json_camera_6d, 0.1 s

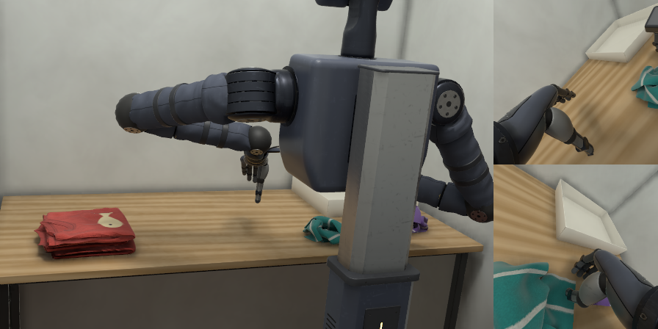R 322 172 1785, -7 96 27, 20 -25 95, 32, tips 15 23 124, 21 70 125, 4 70 125, -13 71 122, -27 73 109. L 33 68 1676, -7 89 44, -4 44 -90, 96, tips 15 12 123, 21 -105 125, 4 -106 125, -13 -107 122, -28 -103 103. Base. Camera 610, 7 -97 -24
{"right": {"position": [0.322, 0.172, 1.785], "rotation": [-0.977, -0.122, 0.175, 0.201, -0.253, 0.946], "gripper": 0.032, "thumb": [0.015, 0.023, 0.124], "index": [0.021, 0.070, 0.125], "middle": [0.004, 0.070, 0.125], "ring": [-0.013, 0.071, 0.122], "little": [-0.027, 0.073, 0.109]}, "left": {"position": [0.033, 0.068, 1.676], "rotation": [0.997, 0.079, -0.007, -0.041, 0.441, -0.897], "gripper": 0.096, "thumb": [0.015, 0.012, 0.123], "index": [0.021, -0.105, 0.125], "middle": [0.004, -0.106, 0.125], "ring": [-0.013, -0.107, 0.122], "little": [-0.028, -0.103, 0.103]}, "base": [0.000, 0.000, 0.000]}

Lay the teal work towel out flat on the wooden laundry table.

{"right": {"position": [0.322, 0.181, 1.787], "rotation": [-0.976, -0.124, 0.180, 0.206, -0.253, 0.945], "gripper": 0.032, "thumb": [0.015, 0.023, 0.124], "index": [0.021, 0.070, 0.125], "middle": [0.004, 0.070, 0.125], "ring": [-0.013, 0.071, 0.122], "little": [-0.027, 0.073, 0.109]}, "left": {"position": [0.033, 0.068, 1.675], "rotation": [0.997, 0.079, -0.007, -0.041, 0.441, -0.897], "gripper": 0.096, "thumb": [0.016, 0.013, 0.123], "index": [0.021, -0.107, 0.124], "middle": [0.004, -0.106, 0.125], "ring": [-0.013, -0.108, 0.121], "little": [-0.028, -0.105, 0.102]}, "base": [0.000, 0.000, 0.000]}
